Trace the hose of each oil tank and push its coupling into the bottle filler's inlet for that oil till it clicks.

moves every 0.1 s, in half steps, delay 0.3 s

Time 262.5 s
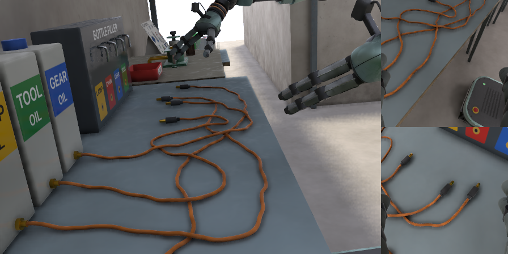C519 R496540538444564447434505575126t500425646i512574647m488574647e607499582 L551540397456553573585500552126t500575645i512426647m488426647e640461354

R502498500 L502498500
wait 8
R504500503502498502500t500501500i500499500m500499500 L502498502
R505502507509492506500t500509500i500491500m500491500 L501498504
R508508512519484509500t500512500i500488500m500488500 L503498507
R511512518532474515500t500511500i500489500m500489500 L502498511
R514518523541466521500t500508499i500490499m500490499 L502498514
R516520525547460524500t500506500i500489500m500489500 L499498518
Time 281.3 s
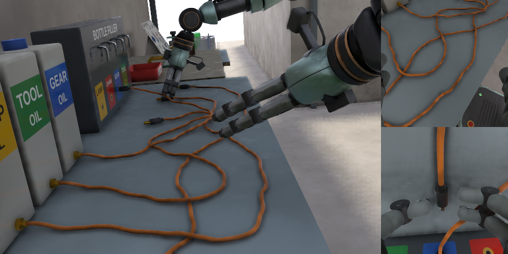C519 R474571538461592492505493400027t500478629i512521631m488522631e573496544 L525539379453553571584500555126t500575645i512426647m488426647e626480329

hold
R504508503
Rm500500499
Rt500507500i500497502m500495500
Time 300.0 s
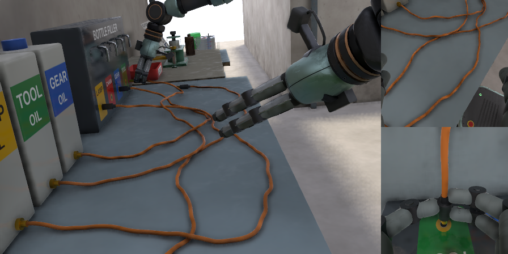C519 R450564565463593493504494400007t500487630i512510631m488512632e544486544 L525539379453553571584500555126t500575645i512426647m488426647e626480329

hold
hold
hold
R500498500
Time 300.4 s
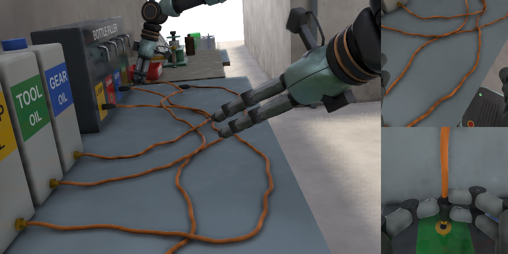C519 R450564565466594493503493400007t500487630i512510631m488512632e542486543 L525540379453553571584500555126t500575645i512426647m488426647e626480329

hold
hold
hold
hold
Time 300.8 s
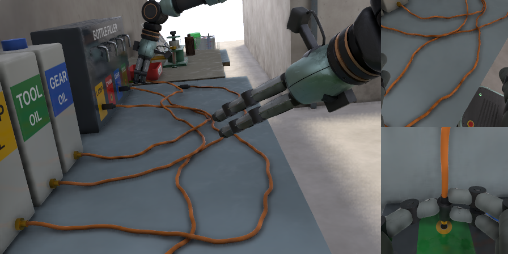C519 R450564565466594493503494400007t500487630i512510631m488512632e541486543 L525539379453553571584500555126t500575645i512426647m488426647e626480329

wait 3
R494498501500500498500
R487496502501500496500
R484496499
R484498499
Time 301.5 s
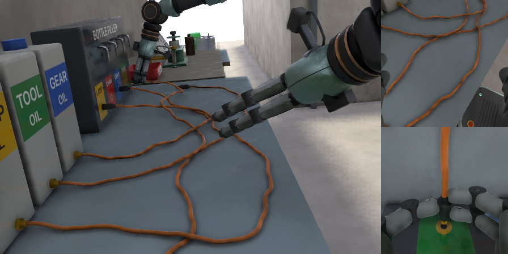C519 R449564565466594493503494400007t500487630i512510631m488512632e540485543 L525539379453553571584500555126t500575645i512426647m488426647e626480329

R486498499
R488496500
Rt500521484i500482488m500479487
R492496500t500524482i500481487m500477485
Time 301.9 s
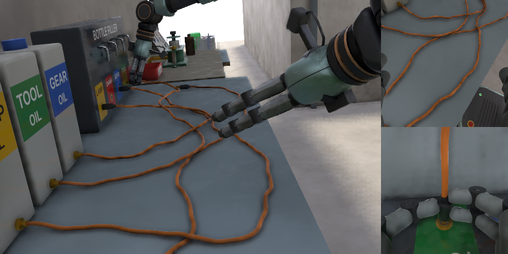C519 R446564566468594493503494400007t500487630i512510631m488512632e534483540 L525539379453553571584500555126t500575645i512426647m488426647e626480329

Rt500525479i500479485m500475483
hold
R494496499
R492496498
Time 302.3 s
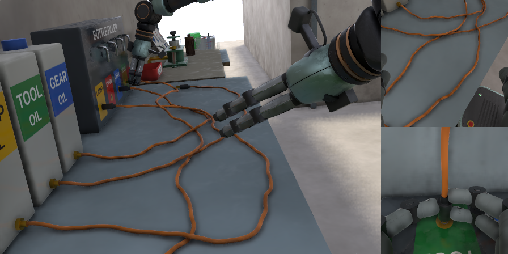C519 R446564566468594493503494400007t500487629i512510631m488512632e533482540 L525539379453553571584500555126t500575645i512426647m488426647e626480329

R486496499
R478494500
R476494499
R469490500
R463490503
R461488500
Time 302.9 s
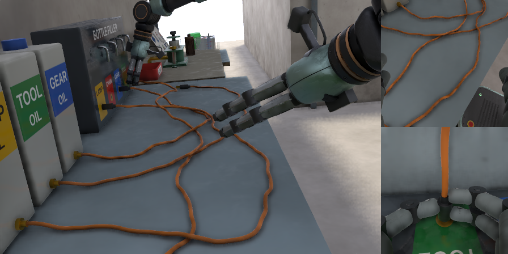C519 R444564566468595493503494400007t500487629i512510631m488513632e529480538 L525539379453552571584500555126t500575645i512426647m488426647e626480329

hold
hold
R475490503
R487492502
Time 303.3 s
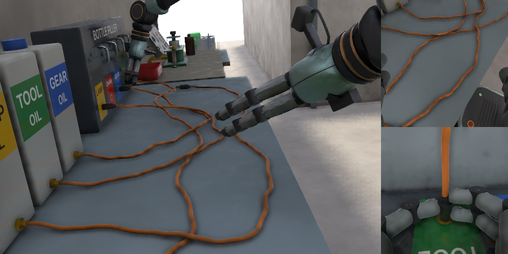C519 R443564566469595493503493400007t500487629i512510631m488513632e520472536 L526539378453552571584500555126t500575645i512426647m488426647e626480329

R498494500
R505496497
R505496497
hold
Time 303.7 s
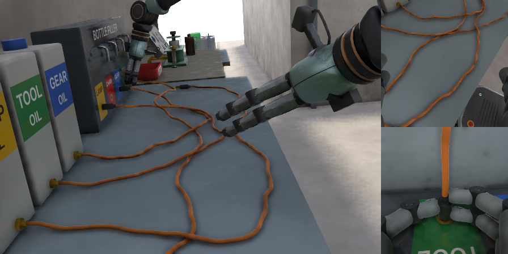C519 R443564566468594493503494400007t500487629i512510631m488512632e528479538 L525539378453552571584500555126t500575645i512426647m488426647e626480329

hold
Rt500524481i500479486m500476484
hold
Rt500522483i500482488m500478486
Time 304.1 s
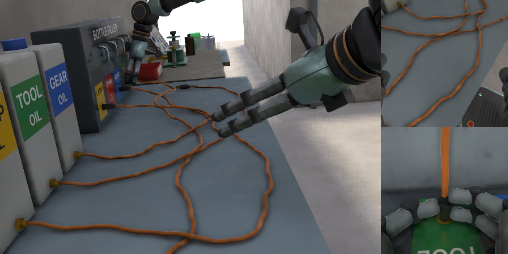C519 R443564566467594493503494400007t500487629i512510631m488512632e530481539 L524540379453553571584500555126t500575645i512426647m488426647e626480329

Rt500512491i500491494m500488492
Rt500499498i500503498m500501497
Rt500494501i500507500m500505499
Rt500494500i500508500m500506499
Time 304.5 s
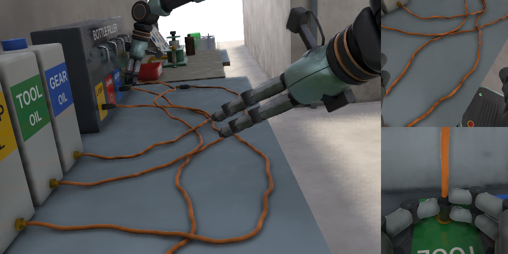C519 R443564566467594493503494400007t500487630i512510631m488512632e530481539 L525539379453553571584500555126t500575645i512426647m488426647e626480329

Rt500495501m500506500
Rt500498500i500502500m500502500
hold
Rt500501500
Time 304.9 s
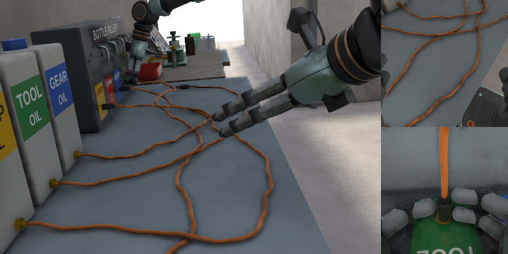C519 R443564565468594493503494400019t500481629i512518631m488517630e530481539 L525539379453553571584500555126t500575645i512426647m488426647e626480329

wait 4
R504496501
hold
hold
hold
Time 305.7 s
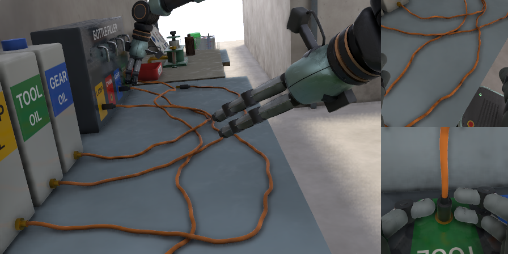C519 R443564566467594493503494400019t500481630i512518631m488518630e531481539 L525539379453553571584500555126t500575645i512426647m488426647e626480329

R512476500t500496500i500504500m500504500
R526456501
R550450506500504502500i500503500
R568458506499508504500
R584474509499510504500
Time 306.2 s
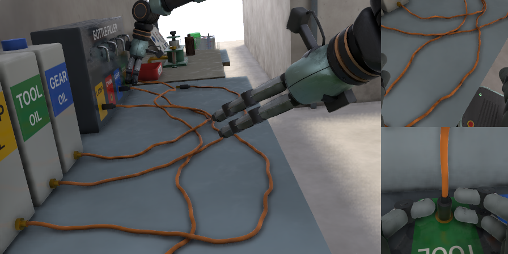C519 R445561566468594493503494400023t500480630i512520631m488519630e537483543 L525540379453553571584500555126t500575645i512426647m488426647e626480329

R597492514499512506500
R603508515499514506500
R605516513499514506500
R604526513499512504500
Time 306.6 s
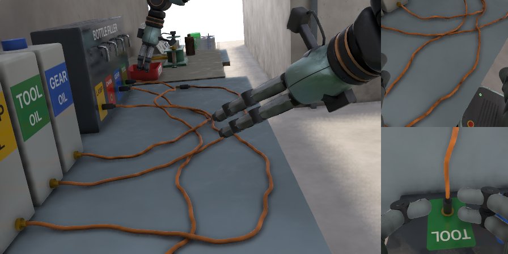C519 R460554568465594496497494400027t500478630i512521631m488522630e560482557 L525539379453553571584500555126t500575645i512426647m488426647e626480329

R593534513
R575534511
R551526508
R530516504
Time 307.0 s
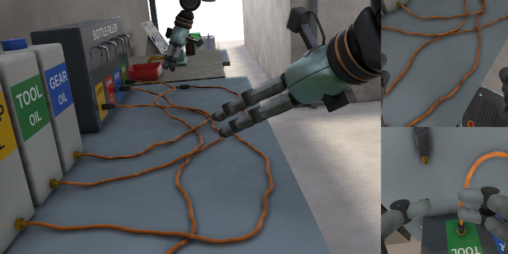C519 R481559571461592499488494401027t500477630i512521631m488522630e577470569 L525539379453553571584500555126t500575645i512426647m488426647e626480329

R512504502
hold
hold
R500502500
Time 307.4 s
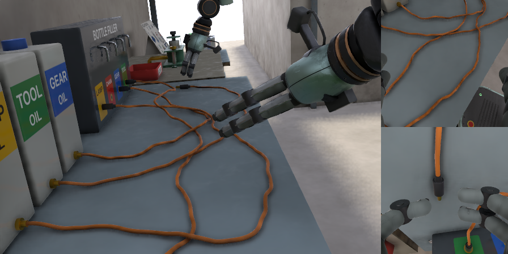C519 R491564572461592499488494401027t500477630i512521631m488522630e581467570 L525539379453553571584500555126t500575645i512426647m488426647e626480329

R495516503
R489530506500500502500
R487534503
R489532504
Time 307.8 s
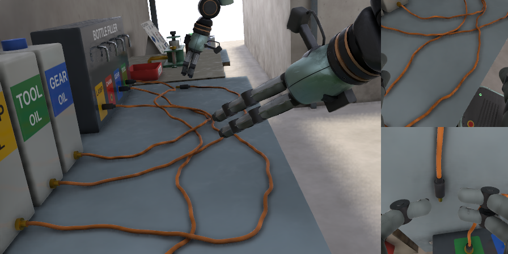C519 R490564572462592499488494401027t500477630i512521631m488522630e580470569 L525539379453553571584500555126t500575645i512426647m488426647e626480329

R493526503
R498520502
R500518500
R502516498
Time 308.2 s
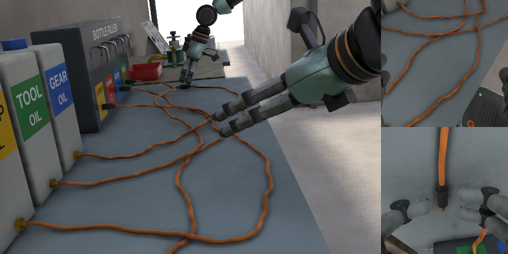C519 R488571574461592498488493401027t500477630i512521631m488522630e579479563 L525539379453553571584500555126t500575645i512426647m488426647e626480329

R502510498
hold
Rt500507500i500497502m500495500
hold
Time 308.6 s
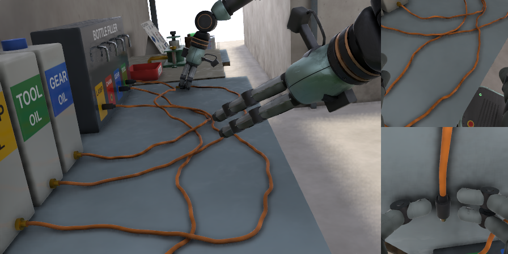C519 R487574573460592499488493401026t500478629i512520629m488522630e578481560 L525539379453553571584500555126t500575645i512426647m488426647e626480329

Rm500495500
Rt500503500i500497502m500495500
Rt500502500i500497502m500495500
Rt500502500m500495500
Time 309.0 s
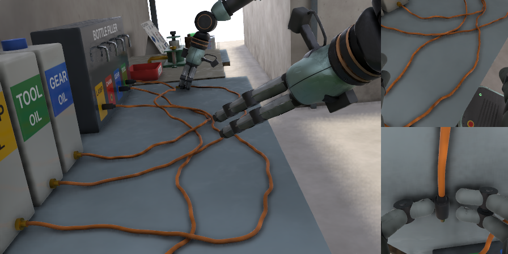C519 R487574573461592498488493401018t500483629i512519628m488518630e578482560 L525540378453552571584500555126t500575645i512426647m488426647e626480329

Rt500503500i500497502m500495500
Rt500498500m500501500
Ri500497502
Ri500497502
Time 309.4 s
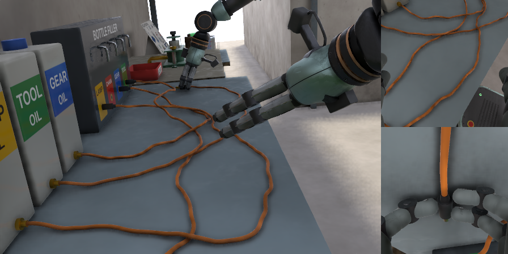C519 R487574573461592498488493401012t500485630i512516628m488513631e578482560 L525539378453552571584500555126t500575645i512426647m488426647e626480329

hold
Rt500505498i500499501m500496498
Rt500515491i500492497m500488494
Rt500523484i500485492m500481489
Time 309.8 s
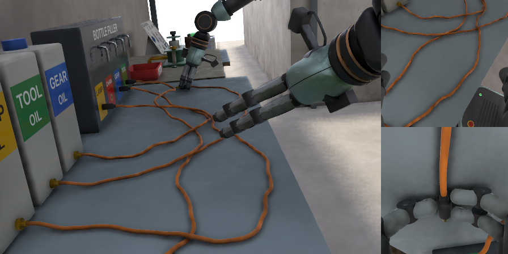C519 R487574573461592499488493401013t500483630i512513628m488514631e578482560 L525540378453552571584500555126t500575645i512426647m488426647e626480329

Rt500523482i500482490m500480487
Rt500523482i500481490m500479487
Rt500523482m500478486
hold
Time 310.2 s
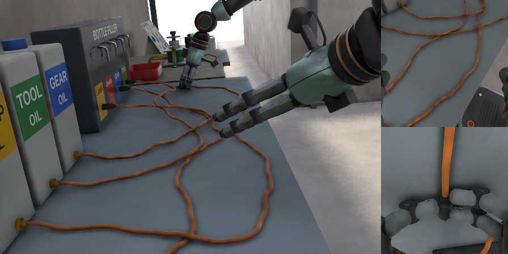C519 R487575573461592499488493401009t500487629i512513628m488513630e578482560 L525539379453552571584500555126t500575645i512426647m488426647e626480329

Ri500481489
R507494504
R511472504
R512440500i500481489m500478486
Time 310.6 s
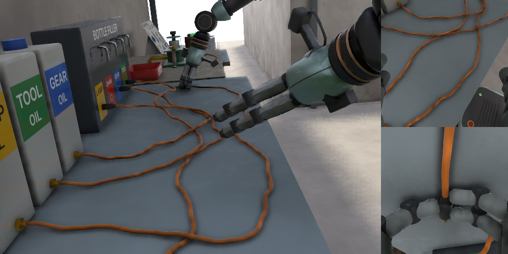C519 R487574573461592499488493401009t500487629i512513628m488513630e578482560 L525539378453552571584500555126t500575645i512426647m488426647e626480329

R515416495t500521485i500484491m500480489
R506418469t500518487i500486492m500482490
R485444434498496500500t500520486i500485491m500481489
R465470413498494500500
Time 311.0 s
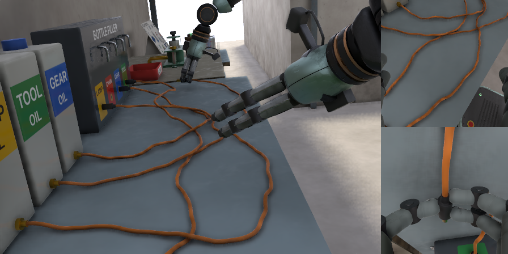C519 R489564574461592499488494401008t500487629i512512630m488513631e580468570 L525539379453553571584500555126t500575645i512426647m488426647e626480329

R454486405500492500500t500519486m500482489
R454494407500492500500i500485491
R452496405500492500500
R452496403500494502500
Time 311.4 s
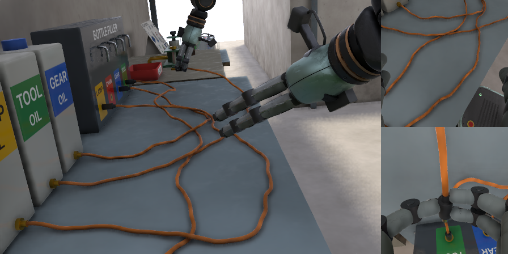C519 R483556558461592497491493401008t500487630i512512630m488513631e579471568 L525539379453553571584500555126t500575645i512426647m488426647e626480329

R454496403500494502500
R454496405500492500500
R454496407500492500500
R449502410500494500500
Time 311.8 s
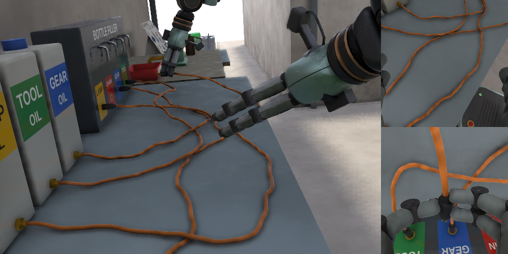C519 R473556537461592495496493400008t500487630i512512630m488513631e574490552 L525539379453553571584500555126t500575645i512426647m488426647e626480329

R446512422500496500500
R444526446500496500500
R442538476
R448536496t500520485i500484490m500480488
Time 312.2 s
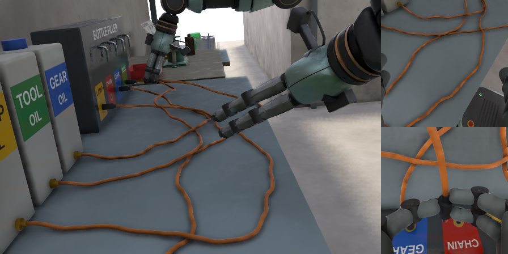C519 R462557519461592493501493400008t500487630i512512630m488513631e564502531 L525540379453553571584500555126t500575645i512426647m488426647e626480329

R458520504t500522483i500482489m500478487
R473506503500500502500t500524480i500480487m500477485
hold
Rt500521483i500483489m500479487
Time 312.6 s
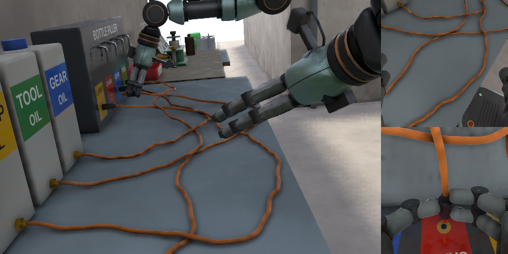C519 R451564515462592493502493400008t500487630i512512630m488513631e552502522 L525540379453553571584500555126t500575645i512426647m488426647e626480329

Rt500519486i500485491m500481489
hold
hold
hold
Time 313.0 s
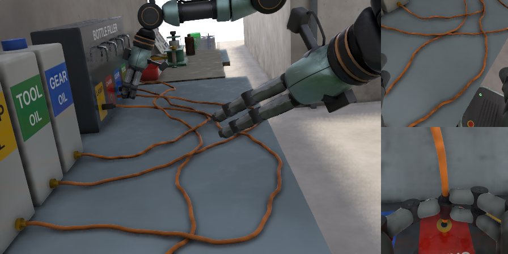C519 R449564515461592493502493400008t500487630i512512630m488513632e551502522 L525539379453553571584500555126t500575645i512426647m488426647e626480329

R500500502
hold
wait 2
R496498501501500496500
R487498502499500494500
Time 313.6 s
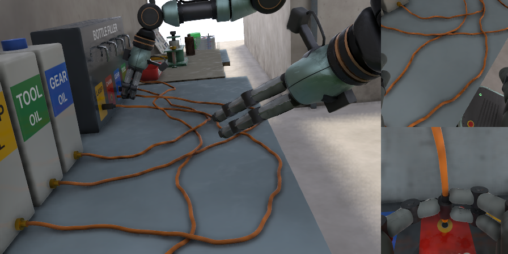C519 R449564516461592493502493400008t500487630i512512630m488513632e551502522 L525540379453553571584500555126t500575645i512426647m488426647e626480329

R484498501499500494500
R485498501
R487498502
R489498502
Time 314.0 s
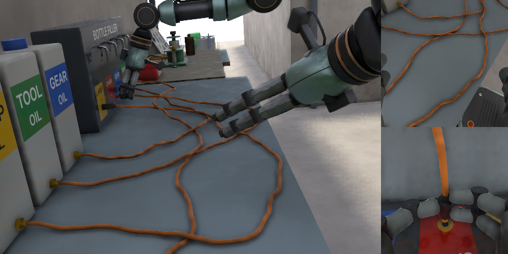C519 R447564516464593493502493400008t500487630i512512630m488513632e547500520 L525540379453553571584500555126t500575645i512426647m488426647e626480329

R488496500500500500500
R487496502
Rt500520485i500484490m500480488
Rt500522482i500482488m500478486
